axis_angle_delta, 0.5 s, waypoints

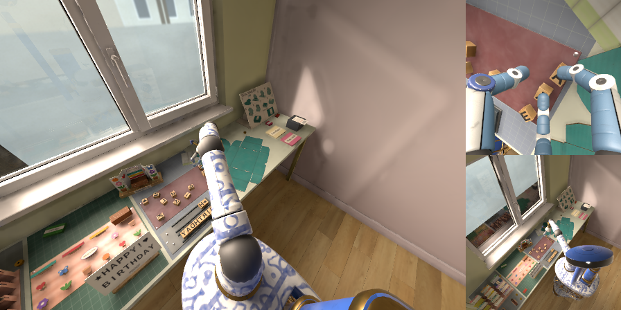R 605 -235 822, 7 43 -90, -19 -88 -44, 43, tips 0 -30 147, 25 15 146, -25 15 146. Base. Head -46 44. Camera -2 91 1537, 50 -52 -69, -72 -69 0

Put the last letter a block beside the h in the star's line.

position: 0.9 -0.7 -0.6; rotation: -0.09 -0.72 -0.69 1.2; gripper: 4.3; thumb: 0.0 0.0 0.0; index: 0.0 0.0 0.0; middle: 0.0 0.0 0.0
base: 0.0 0.0 0.0
